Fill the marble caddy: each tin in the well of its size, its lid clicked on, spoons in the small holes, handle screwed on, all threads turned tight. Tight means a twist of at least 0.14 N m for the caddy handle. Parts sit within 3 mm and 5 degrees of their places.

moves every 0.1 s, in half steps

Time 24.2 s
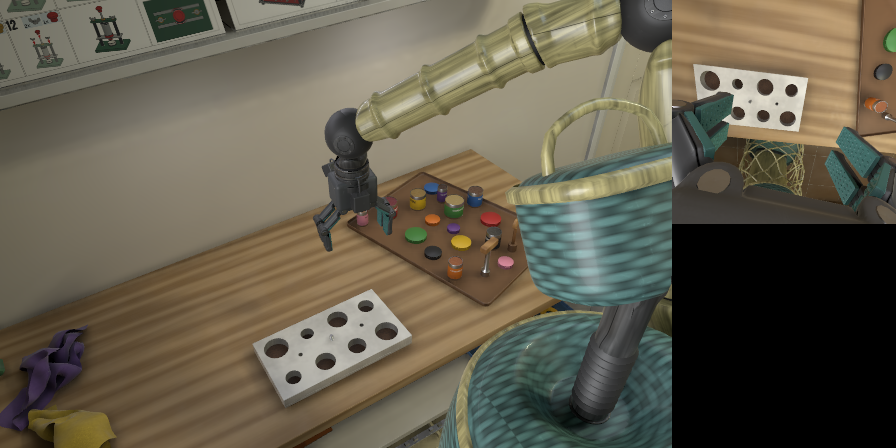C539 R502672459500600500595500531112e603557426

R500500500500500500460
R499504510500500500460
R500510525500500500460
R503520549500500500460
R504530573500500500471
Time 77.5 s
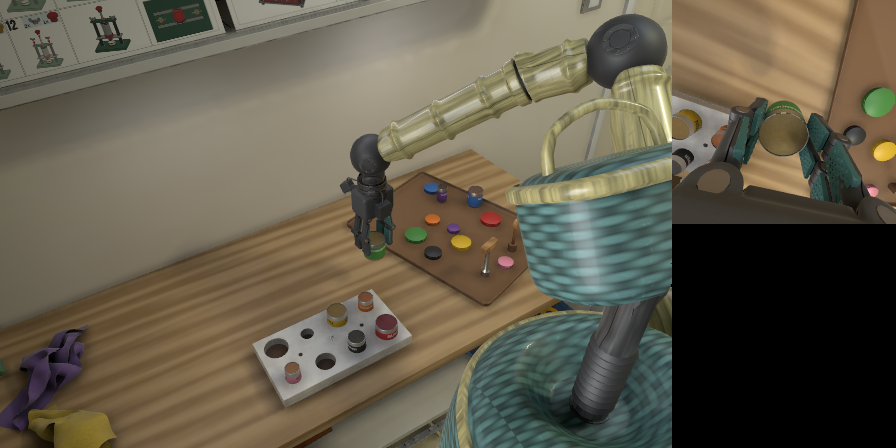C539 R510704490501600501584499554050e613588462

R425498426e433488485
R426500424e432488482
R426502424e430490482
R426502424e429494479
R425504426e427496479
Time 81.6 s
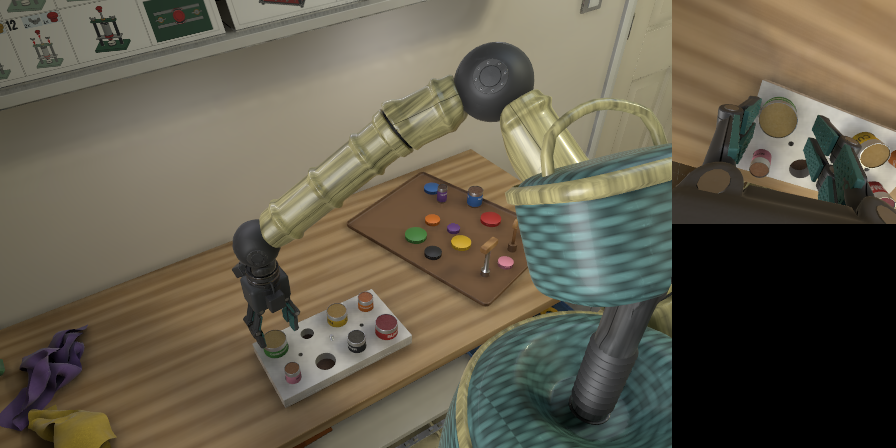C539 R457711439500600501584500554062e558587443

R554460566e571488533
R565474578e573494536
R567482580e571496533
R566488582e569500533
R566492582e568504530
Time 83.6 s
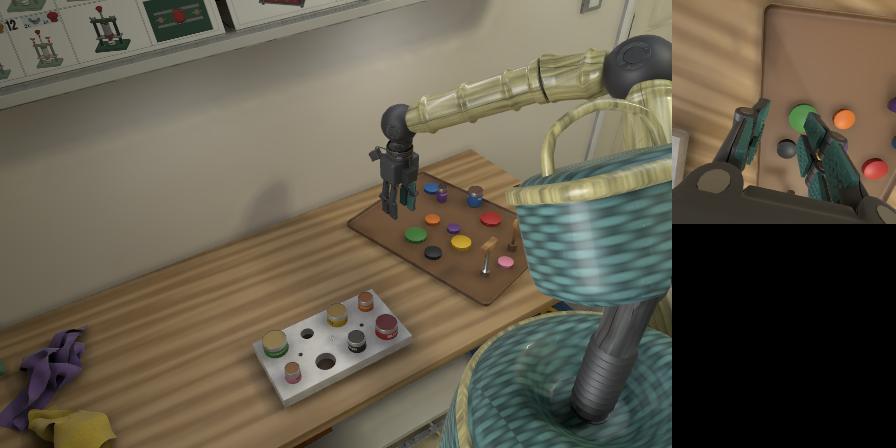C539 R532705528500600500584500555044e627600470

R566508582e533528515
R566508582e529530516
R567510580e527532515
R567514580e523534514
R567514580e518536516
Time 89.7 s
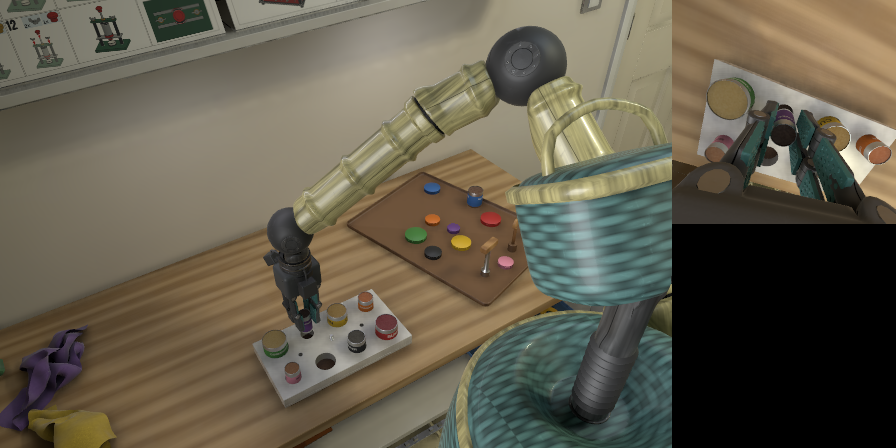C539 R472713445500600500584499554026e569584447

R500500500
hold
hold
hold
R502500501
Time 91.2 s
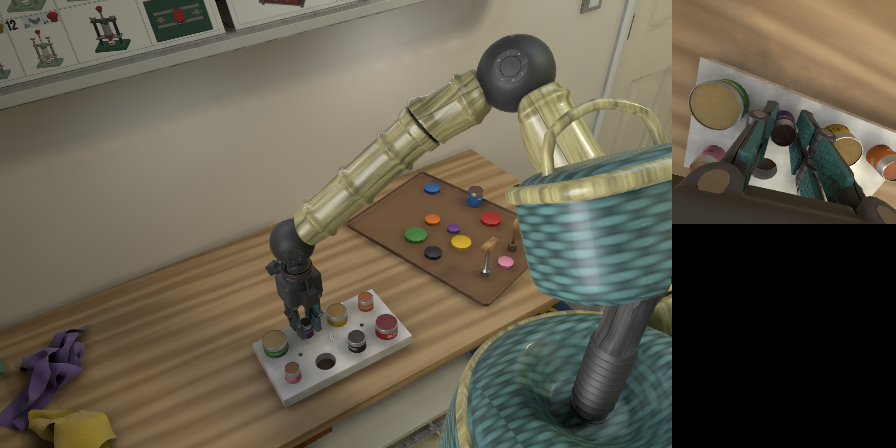C539 R472720446501600500584499554026e566588449

R500514500
R500508500
hold
hold
R500500500500500500514
hold
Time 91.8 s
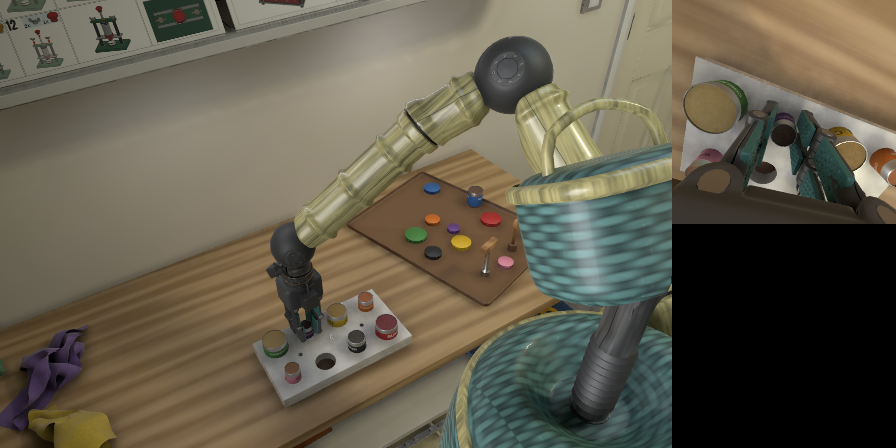C539 R472722446500600500584500554034e565588449

hold
hold
R500490500
R500470500
R505450504500500500518e530482499
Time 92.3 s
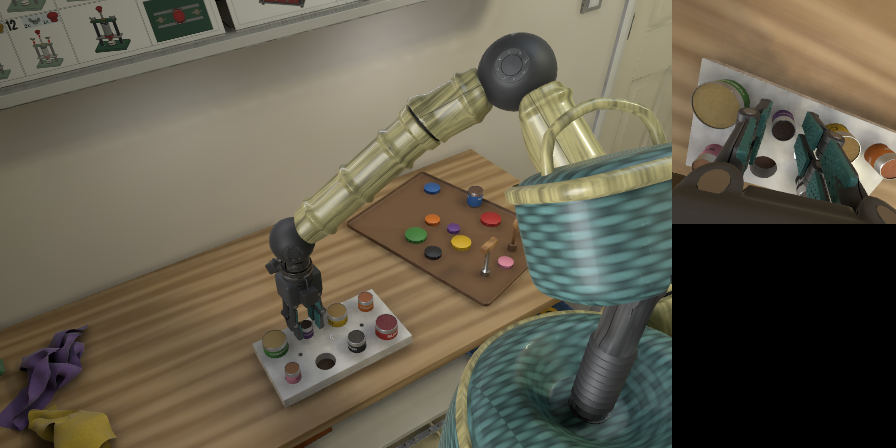C539 R472718446500600500584499554040e566587449

R513438513e543480503
R532440531
R554454555
R568470570e582492526
R574480576e583500529
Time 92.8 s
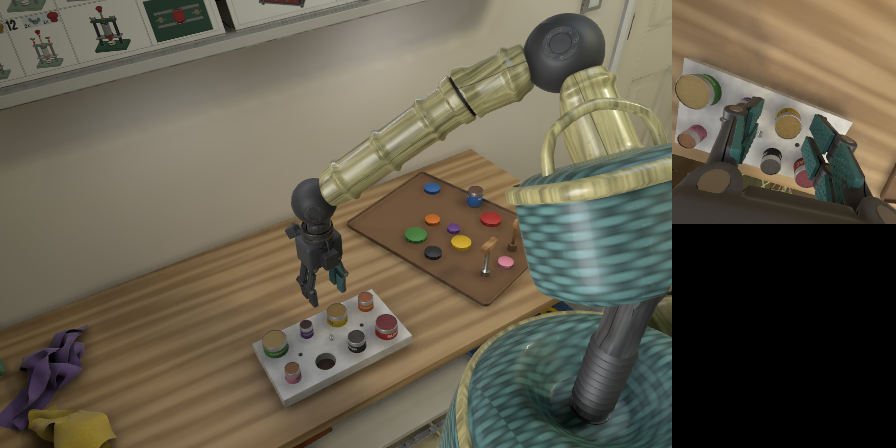C539 R485705459500600500584500554058e584582452

R576488577e582502526
R576490577e579504523
R576492577e577508521
R578496578e574510518
R576498577e572512517
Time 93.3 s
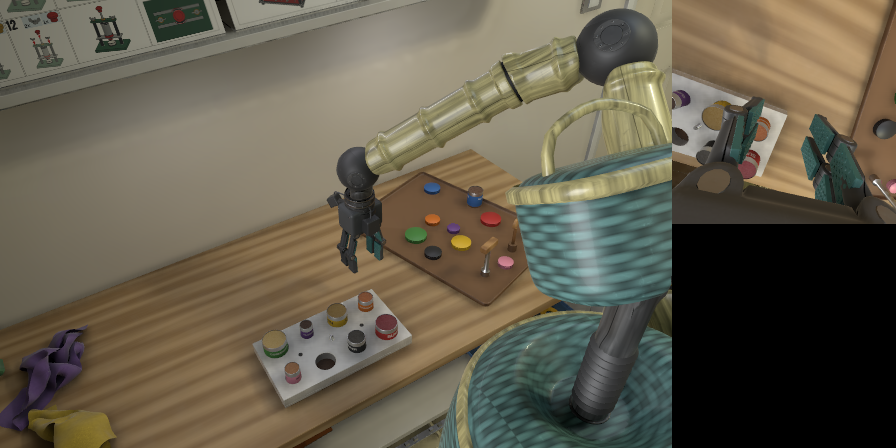C539 R507703480500600500584500554058e606584459

R576498577e570514516
R576500577e567516513
R576502577e565518513
R575502579e563520512
R575502579e560520511
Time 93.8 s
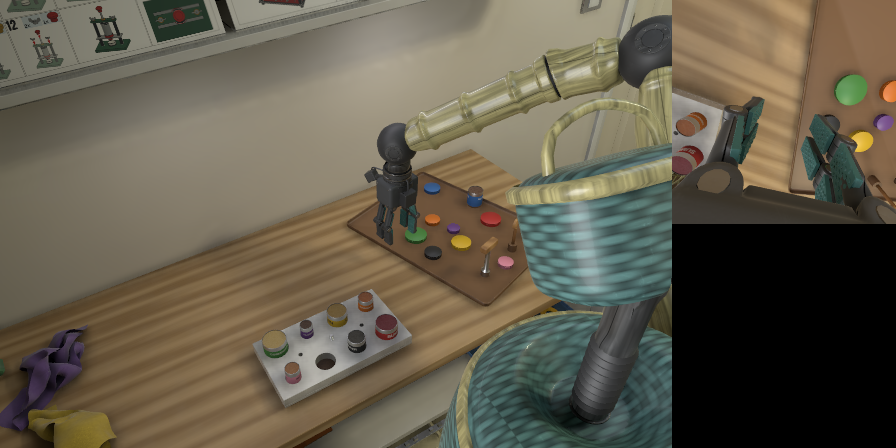C539 R528703502500600500584500554058e626589463

R576504577e558522510
R576506577e556524510
R576508577e552526508
R576508577e548526507
R576506577e546526506
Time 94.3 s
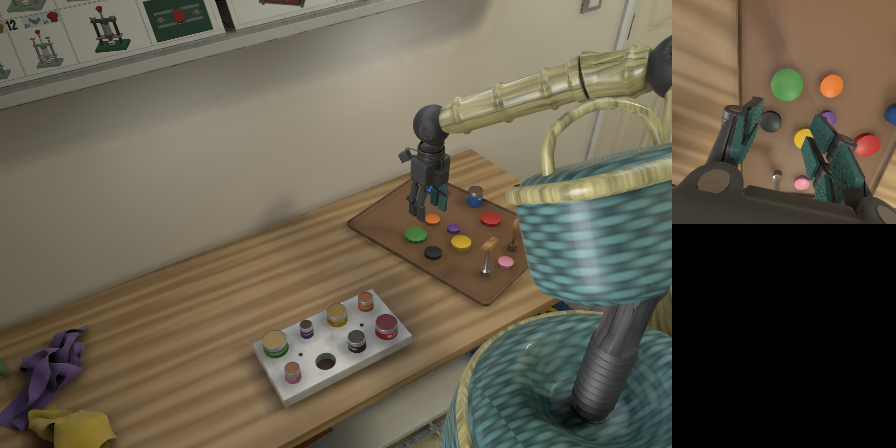C539 R550705524500600499584500554058e642597466

R576508577e542528507
R576510577e537530508
R576510577e535530509
R576510577e530530510
R576514577e526532510
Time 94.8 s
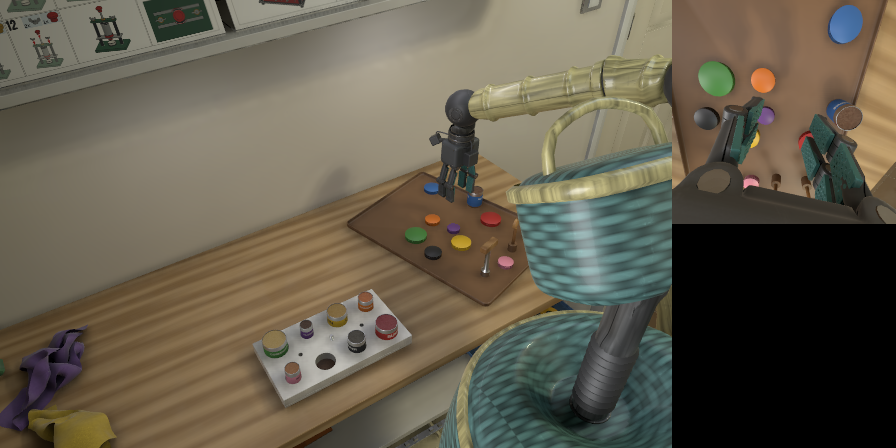C539 R572708545500600499584500555058e652605468

R573518574e522534511
R570518571e517534512
R555518558e511528510
R536516539e506520508
R519512521e503512505
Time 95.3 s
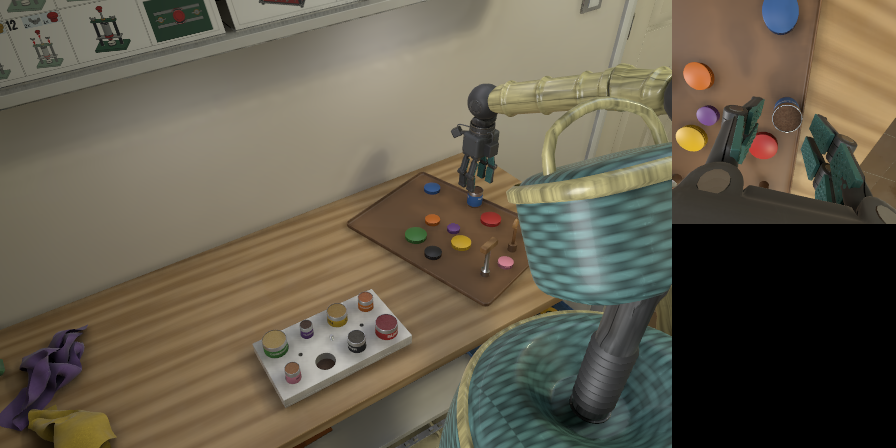C539 R587713560500600499584500554058e657614471

hold
hold
hold
hold
hold
R497498497
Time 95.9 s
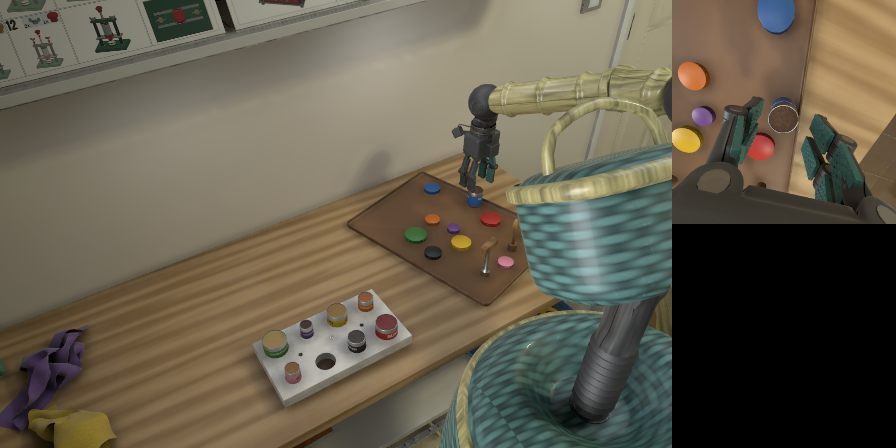C539 R587714561500600500584500554058e657615472

hold
hold
hold
R500514500
R500526500
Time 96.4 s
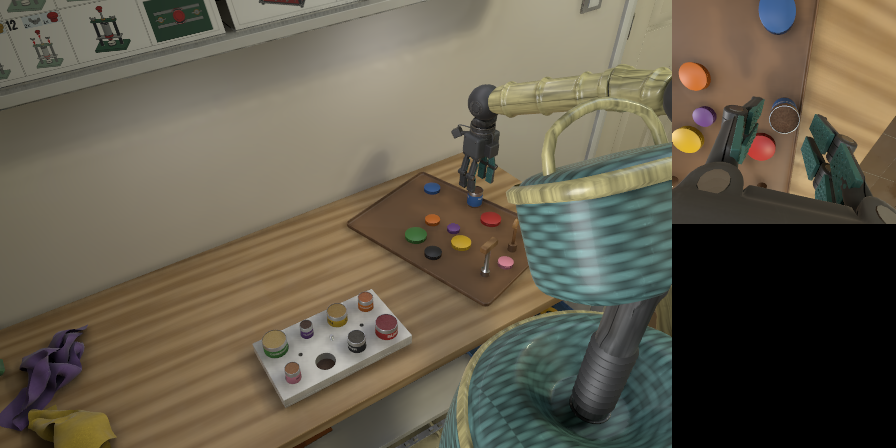C539 R587714560500600500584500554058e656615472

R499538502
R499542502
R500532500
R499518497
R499508497
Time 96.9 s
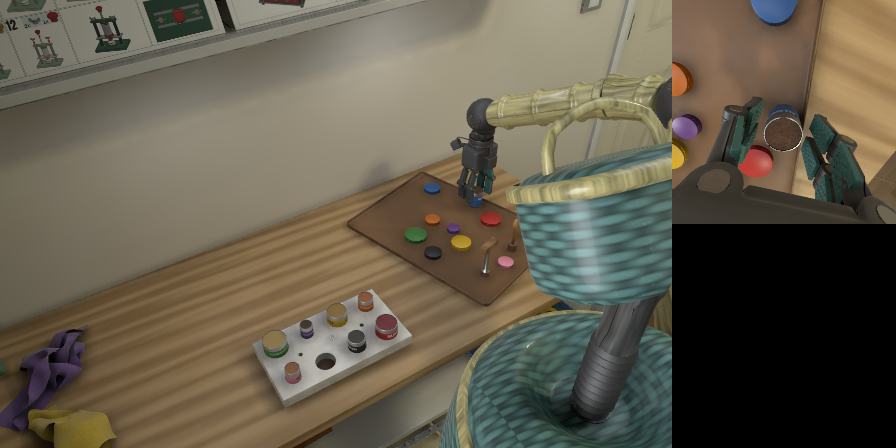C539 R587723561500600500584500554058e655618474

hold
hold
R500498500502500501472
hold
R499498497500500500500
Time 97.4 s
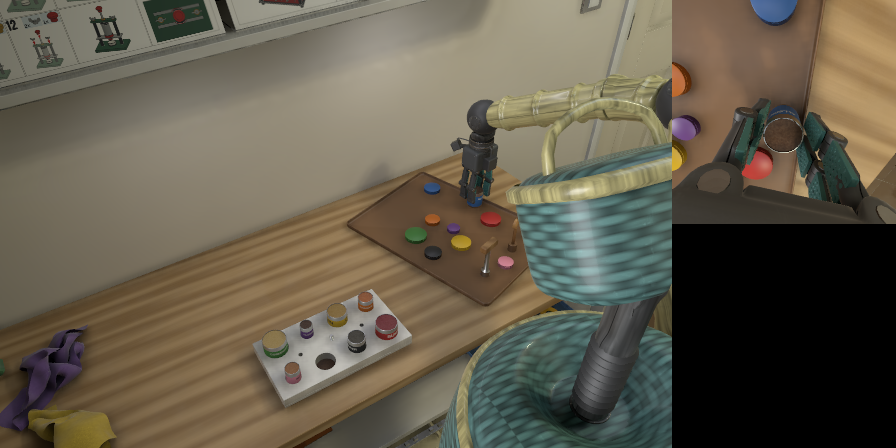C539 R587724561500600501584500554040e655618474

hold
hold
hold
R500480500e508498496
R497458497e509490492
R487442483
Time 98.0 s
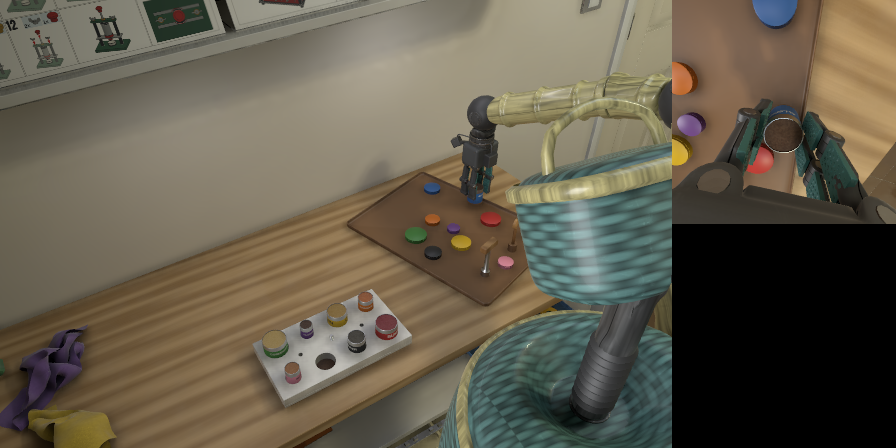C539 R587720561500600500584500554040e656617473

R472436464
R455442444
R442454427e497458478
R436464418e493462481
R436472417e487460481
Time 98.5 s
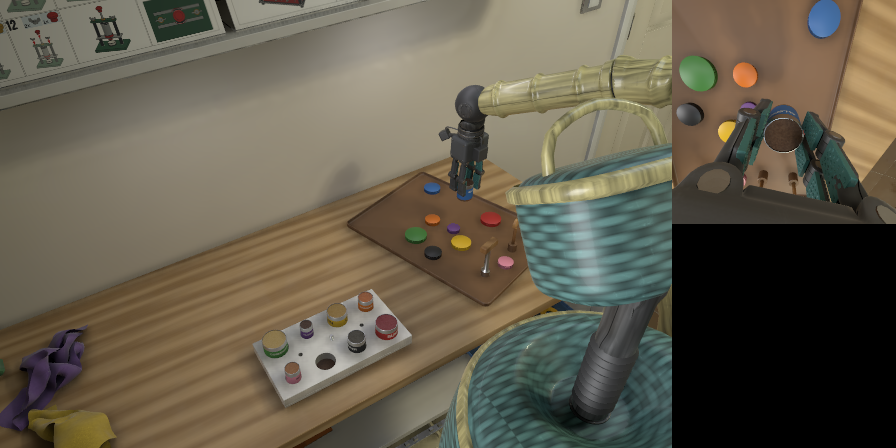C539 R574706545500600501584499554040e656605467

R435476414e483462482
R431478413e478464484
R431480415e475466486
R433482415e471468486
R433486413e469468486
